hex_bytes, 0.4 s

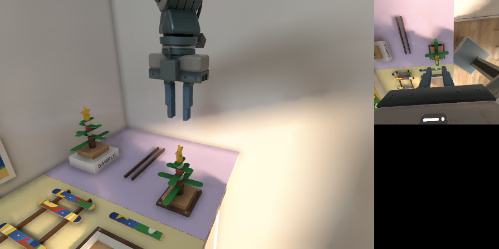R -17 150 402, -1 100 0, 91 1 -41, 26. Camera 392, 0 40 92, 100 -1 0

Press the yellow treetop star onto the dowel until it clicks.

7FE802739800800800C46
